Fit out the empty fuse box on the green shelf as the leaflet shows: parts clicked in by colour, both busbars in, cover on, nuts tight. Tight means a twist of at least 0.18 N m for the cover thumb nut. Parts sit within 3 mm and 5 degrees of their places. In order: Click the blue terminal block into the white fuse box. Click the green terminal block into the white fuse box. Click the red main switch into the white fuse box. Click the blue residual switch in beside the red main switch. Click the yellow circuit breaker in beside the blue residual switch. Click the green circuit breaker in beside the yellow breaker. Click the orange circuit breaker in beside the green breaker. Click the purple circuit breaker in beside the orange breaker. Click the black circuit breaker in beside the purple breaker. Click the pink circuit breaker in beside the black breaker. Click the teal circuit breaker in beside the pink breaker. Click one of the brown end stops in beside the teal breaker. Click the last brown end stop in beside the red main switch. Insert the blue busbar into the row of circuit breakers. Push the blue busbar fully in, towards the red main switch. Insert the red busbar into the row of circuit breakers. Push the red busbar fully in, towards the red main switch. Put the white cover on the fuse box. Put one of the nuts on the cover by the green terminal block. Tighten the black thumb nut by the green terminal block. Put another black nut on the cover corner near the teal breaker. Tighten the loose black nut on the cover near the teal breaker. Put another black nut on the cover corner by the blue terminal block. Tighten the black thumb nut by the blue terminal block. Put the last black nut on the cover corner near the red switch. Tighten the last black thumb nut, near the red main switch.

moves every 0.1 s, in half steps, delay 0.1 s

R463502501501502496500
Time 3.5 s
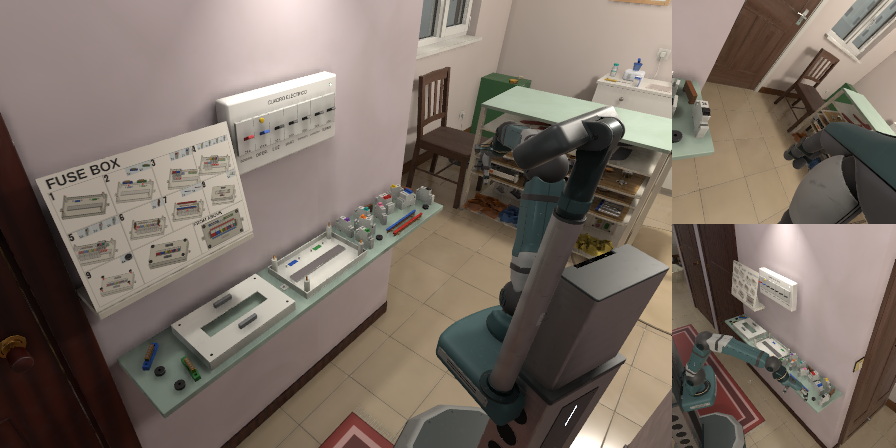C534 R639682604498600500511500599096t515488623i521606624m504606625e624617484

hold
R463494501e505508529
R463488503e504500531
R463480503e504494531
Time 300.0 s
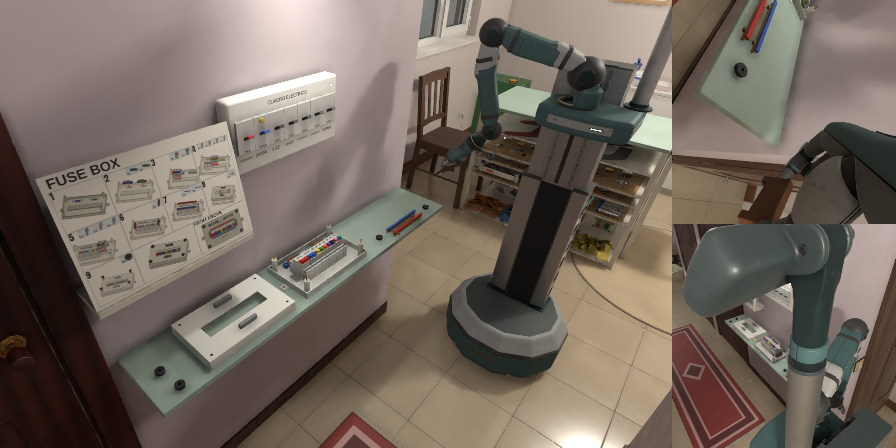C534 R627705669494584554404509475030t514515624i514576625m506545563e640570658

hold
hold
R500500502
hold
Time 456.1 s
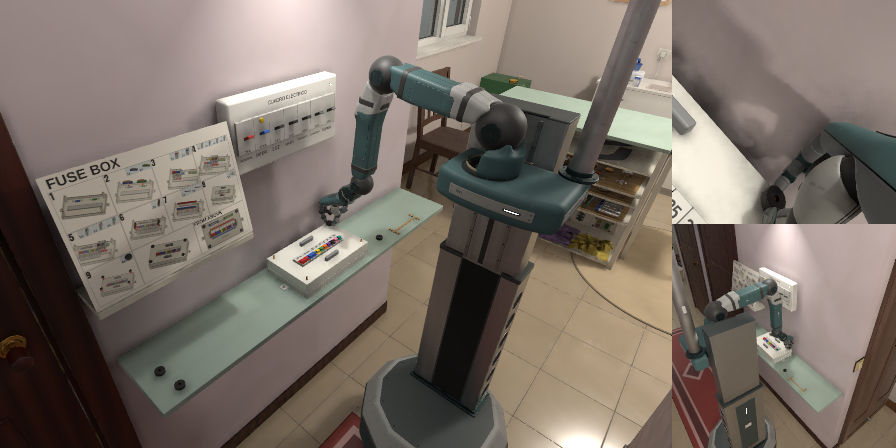C534 R498717573497600508421493561009t512529623i516561625m506544568e532580542

Rt508521493m500500497
hold
R483502480500504500500m500501498
R485502481495514505500
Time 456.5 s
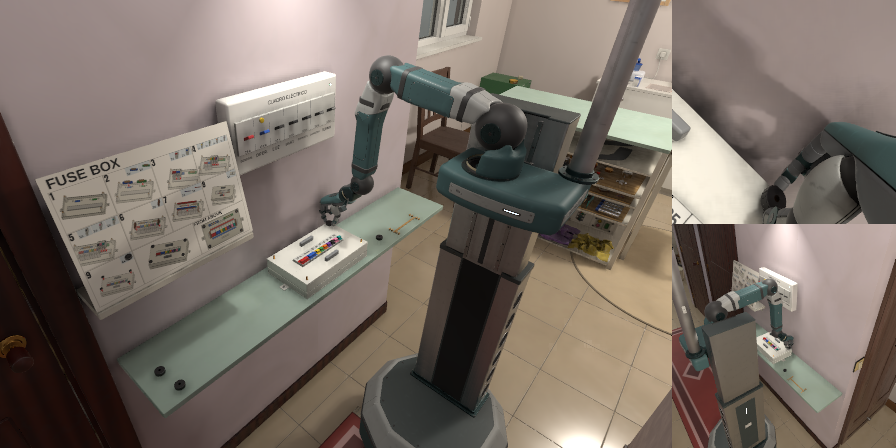C534 R498717573496600506423493563008t511529623i515562625m506544564e532580542

R487502483490522510500
R487502483487528514500t509521493m500500499
R487502483485530513500
R487502483487530516500t511521493
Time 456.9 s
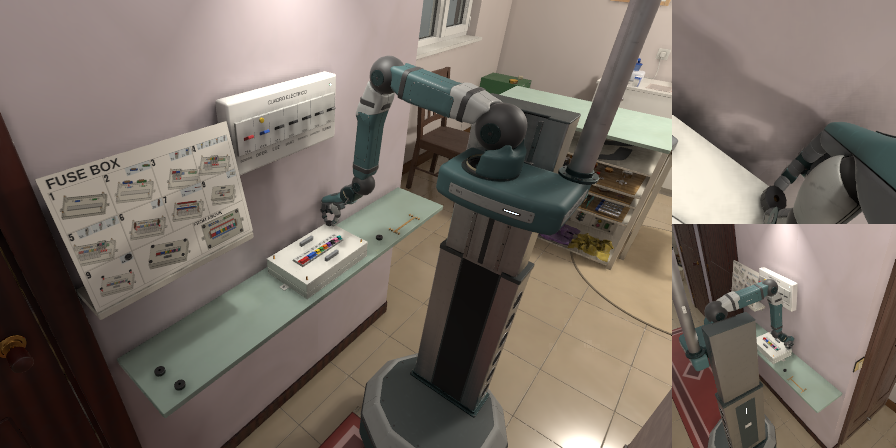C534 R498717573489599500432492573009t510530623i515561625m506545563e533581543

R489502482487530516500
R489504482489528516500
R489504482491526517500t513521493
R489504482491526517500
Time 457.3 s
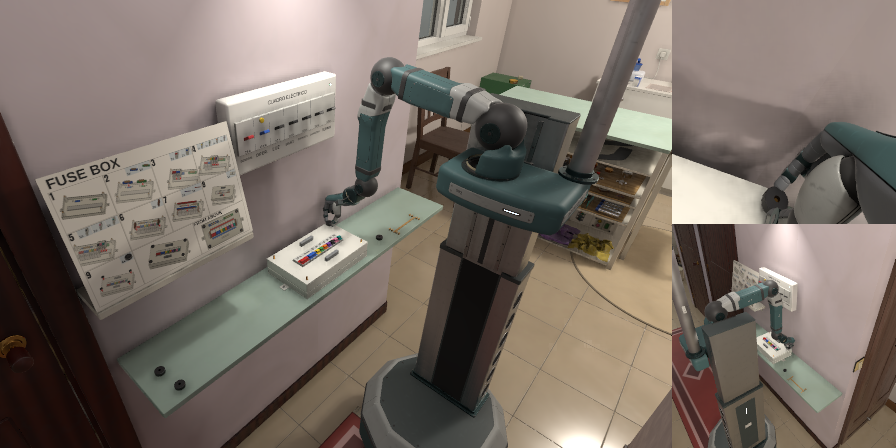C534 R498717573476597493448493585008t509530623i515562625m506545563e533582544

R489504482491524517500t516521494
R489504482494516511500
R489504482499508504500
Rt517521493i503480493
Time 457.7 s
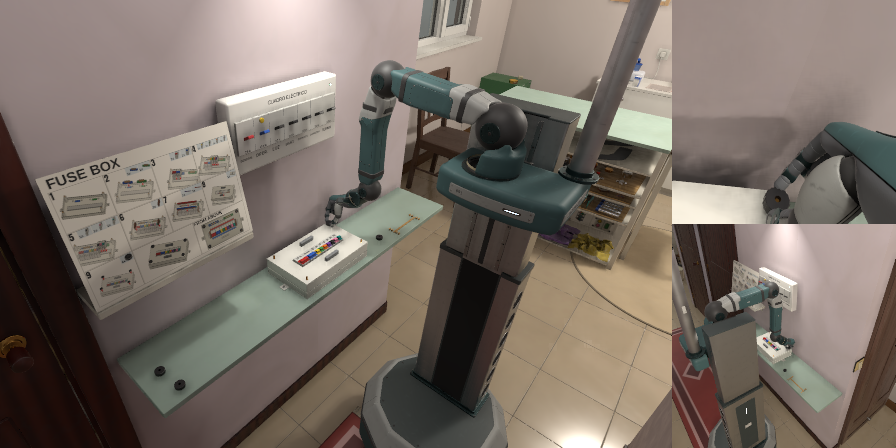C534 R498717573464593491461494592008t508530623i515562625m506545563e534584545

hold
Rt513516496i502485495
Rt505505499i501494498
Rt499498500i500501500
Rt500496500i500503500
